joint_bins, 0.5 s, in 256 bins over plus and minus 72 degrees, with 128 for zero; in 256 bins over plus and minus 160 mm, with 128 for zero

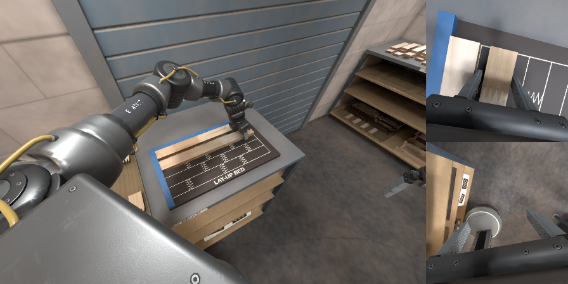R joints 120 42 -122 108 -73 17 152, 505 -330 231, 0 0 -100, 0 -100 0, 110. L joints 86 18 -116 58 -45 6 -77, 711 195 37, 29 -18 -94, -55 -84 0, 57. Torso joints 800. Base. Head 29 49. Camera 119 38 643, 58 32 -75, 48 -88 0

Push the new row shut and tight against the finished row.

128 128 128 128 128 128 128 255 132 130 129 133 125 127 130 125 128 128 128 128 128 128
